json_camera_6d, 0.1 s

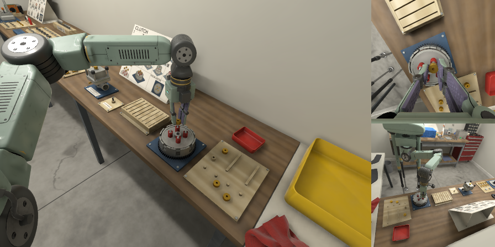R -28 -18 658, -8 75 66, 89 -24 38, 19. Base. Camera 547, 8 -75 -66
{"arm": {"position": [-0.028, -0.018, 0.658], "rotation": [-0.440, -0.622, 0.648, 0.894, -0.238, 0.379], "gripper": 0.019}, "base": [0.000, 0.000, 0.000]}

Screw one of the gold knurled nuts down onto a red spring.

{"arm": {"position": [-0.028, -0.017, 0.660], "rotation": [-0.446, -0.621, 0.644, 0.891, -0.244, 0.382], "gripper": 0.013}, "base": [0.000, 0.000, 0.000]}
